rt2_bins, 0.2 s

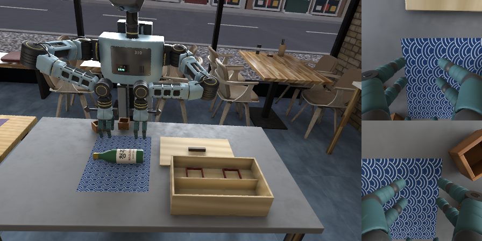R 360 -89 49, 0 0 -100, -100 0 0, 49, tips 18 -33 131, 19 32 131, -19 33 131, -19 -33 131. L 360 68 49, 0 0 -100, 100 0 0, 49, tips 19 33 131, 19 -33 131, -19 -33 131, -19 33 131. Base. Camera 1354 144 704, -86 9 -50, 6 99 8

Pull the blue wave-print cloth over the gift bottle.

0 128 128 117 128 128 130 142 128 128 128 128 128 128 128 128 128 128 128 128 128 128 117 128 128 128 140 128 128 128 128 128 128 128 128 128 128 128 128 128 128 128
